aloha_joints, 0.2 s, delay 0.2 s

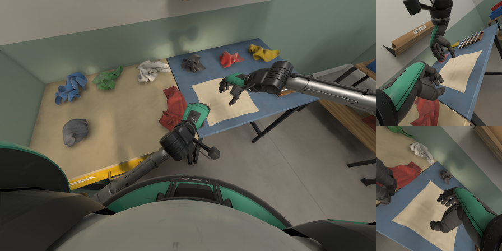R joints 74 60 -87 118 47 -47 42, 482 -122 907, 7 5 -100, 87 49 9, 57, tips 15 11 124, 21 82 126, 4 83 125, -13 83 122, -28 86 109. L joints -3 22 -48 131 -28 -54 40, 376 -28 891, 45 -18 -87, -82 30 -49, 10, tips 15 -34 124, 21 -59 126, 4 -60 126, -13 -60 121, -28 -62 109. Torso joints 285. Base. Head 5 57. Camera 104 6 1321, 47 5 -88, 9 -100 -1
[-0.045, 0.378, -0.835, 2.292, -0.495, -0.948, 0.694, 0.10, 0.015, -0.034, 0.124, 0.021, -0.059, 0.126, 0.004, -0.060, 0.126, -0.013, -0.060, 0.121, -0.028, -0.062, 0.109, 1.298, 1.048, -1.523, 2.067, 0.824, -0.818, 0.734, 0.59, 0.015, 0.011, 0.124, 0.021, 0.082, 0.126, 0.004, 0.083, 0.125, -0.013, 0.083, 0.122, -0.028, 0.086, 0.109, 0.285, 0.000, 0.000, 0.000, 0.089, 0.993]

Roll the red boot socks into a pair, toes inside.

[0.042, 0.563, -0.644, 2.409, -0.043, -1.149, 0.573, 0.25, 0.015, -0.025, 0.124, 0.021, -0.068, 0.126, 0.004, -0.068, 0.126, -0.013, -0.069, 0.121, -0.028, -0.071, 0.109, 1.297, 1.046, -1.524, 2.065, 0.822, -0.818, 0.734, 0.59, 0.015, 0.011, 0.124, 0.021, 0.082, 0.126, 0.004, 0.083, 0.125, -0.012, 0.083, 0.122, -0.027, 0.085, 0.109, 0.286, 0.000, 0.000, 0.000, 0.086, 0.993]
